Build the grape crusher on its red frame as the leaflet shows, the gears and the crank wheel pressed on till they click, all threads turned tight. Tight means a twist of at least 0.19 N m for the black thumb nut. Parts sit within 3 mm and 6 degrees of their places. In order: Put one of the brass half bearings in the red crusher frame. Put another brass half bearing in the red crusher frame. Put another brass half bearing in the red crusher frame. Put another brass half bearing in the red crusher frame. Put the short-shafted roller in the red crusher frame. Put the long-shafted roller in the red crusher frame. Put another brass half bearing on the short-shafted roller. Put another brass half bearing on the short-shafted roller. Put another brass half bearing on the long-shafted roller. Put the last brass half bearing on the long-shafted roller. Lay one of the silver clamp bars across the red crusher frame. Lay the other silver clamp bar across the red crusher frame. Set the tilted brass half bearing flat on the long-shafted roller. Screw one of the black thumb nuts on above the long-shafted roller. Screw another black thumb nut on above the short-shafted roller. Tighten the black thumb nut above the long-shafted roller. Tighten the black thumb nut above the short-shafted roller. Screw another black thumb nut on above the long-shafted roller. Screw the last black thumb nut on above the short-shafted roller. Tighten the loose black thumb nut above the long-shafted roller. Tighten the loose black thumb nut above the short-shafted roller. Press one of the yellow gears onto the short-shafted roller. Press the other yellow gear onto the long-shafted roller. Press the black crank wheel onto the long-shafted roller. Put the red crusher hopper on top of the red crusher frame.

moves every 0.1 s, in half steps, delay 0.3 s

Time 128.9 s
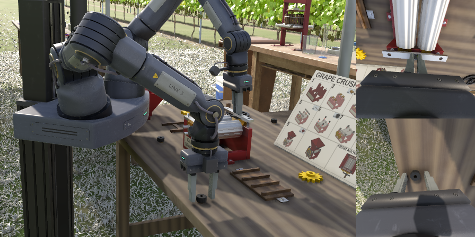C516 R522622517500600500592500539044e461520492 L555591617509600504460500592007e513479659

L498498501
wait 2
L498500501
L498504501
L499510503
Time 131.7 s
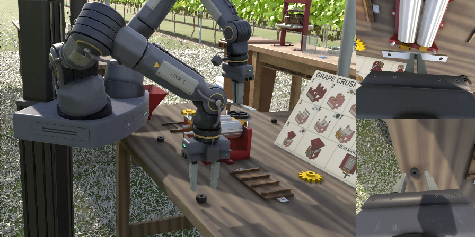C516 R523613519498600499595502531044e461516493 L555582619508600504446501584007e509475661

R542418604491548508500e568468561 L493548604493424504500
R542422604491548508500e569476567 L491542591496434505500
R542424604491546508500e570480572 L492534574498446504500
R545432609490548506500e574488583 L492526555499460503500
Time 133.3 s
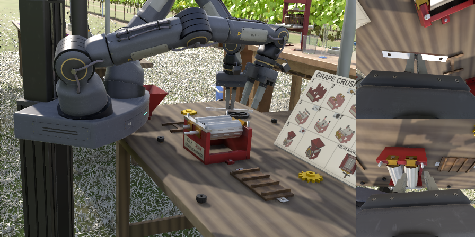C516 R562583608470594487547503412044e512519572 L553597654500600500400500505007e509476673

R494508494
R496500498
hold
hold
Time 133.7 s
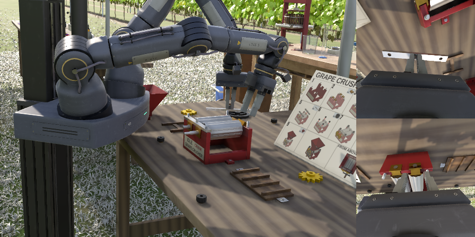C516 R562590611468594486539500408044e514526579 L553597654500600500400500505007e509476673

hold
L496496498
R495498496 L495496496
hold
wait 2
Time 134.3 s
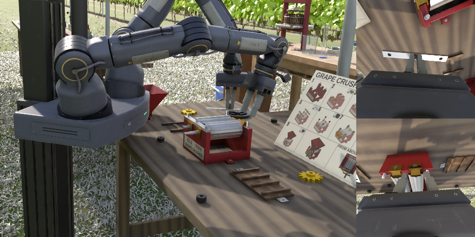C516 R562590611468594486539500408044e514526579 L553597654500600500400500505007e509476673

R492510498
R488520496
R487524494
R490522495
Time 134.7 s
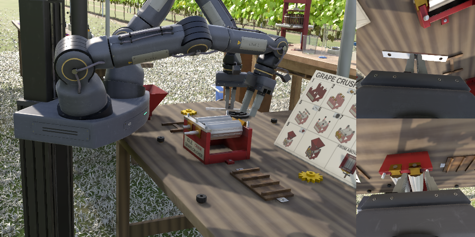C516 R562590611468594486539500408044e514525578 L552597654500600500400500505007e508476673

R490518495
R492514495
R495506496
hold
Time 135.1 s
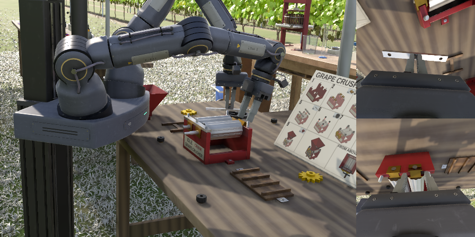C516 R560595610468594486540500408044e514526575 L552597653500600500400500505007e508476673

hold
hold
R497498499500500500460
R497498499500500500460
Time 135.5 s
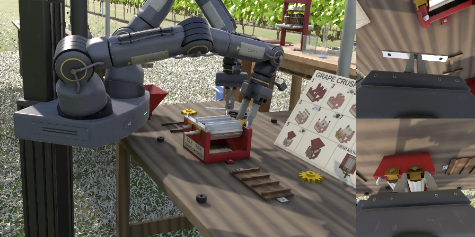C516 R559597610468594486539500408044e514526574 L552597654500600500400500505007e508476673

R497498499500500500460
hold
R496500498499500498462
hold
R496498498502500496500
R496498498505500490500
R496496498506500484500
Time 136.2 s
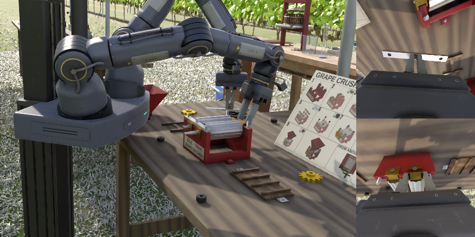C516 R559597610468594486539500408037e514526574 L552597654500600500400500505007e508476673

R495494496509500480500
R495494496511500476500e488464444 L499496498
R495494496511500476500
R495496496509500480500
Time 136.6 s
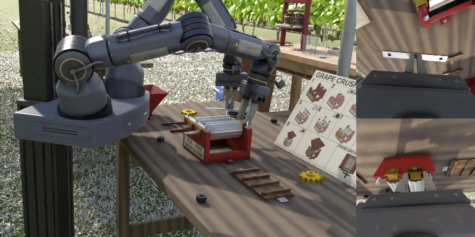C516 R559597610475596489539499408037e513521569 L552597653500600500400500505007e508476673

R495498496506500484500
R496500498505500485500
R496502498506500487500
R495504496505500490500
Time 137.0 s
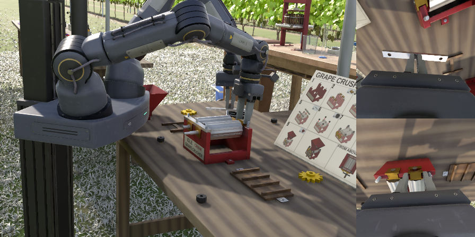C516 R558597609492600497539500408037e510514558 L553597653500600500400500505007e508476673

R494504499505500490500
R494504499503500493500
R496502498501500497500
R496502498
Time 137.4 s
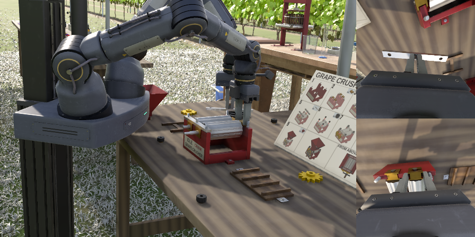C516 R558597609503600501539500408037e508510554 L553597653500600500400500505007e508476673

R496500498500500500500
hold
hold
R496500498500500500510
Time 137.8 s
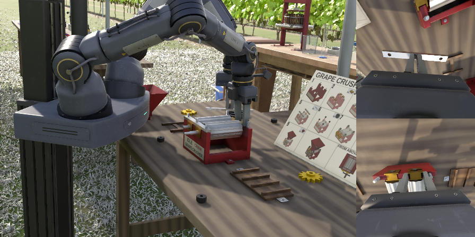C516 R558598609507600503539500408037e507509552 L553597653500600500400500505007e508476673

R496500498500500500506
hold
hold
hold
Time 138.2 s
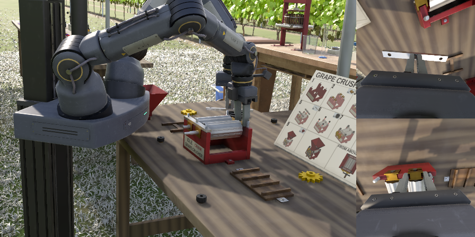C516 R558598609507600503539500408037e507509552 L553597653500600500400500505007e508476673

hold
R497492499
R494478499498496501500
R497454499497488499500 L497492499500502500500
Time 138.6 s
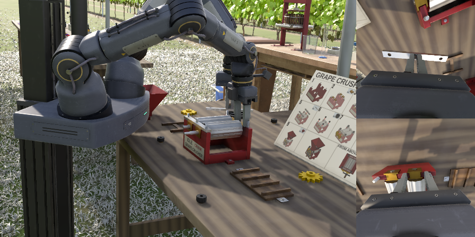C516 R558598609507600503539500408043e507509552 L553597653500600500400500505007e508476673

R496430498497478499500 L497482499501508497500
R487426480498466501500e479476471 L498466497501520497500
R474434445498452501500e471476443 L499450491502532499500
R465462411497446502500e461478420 L501444468502544496500
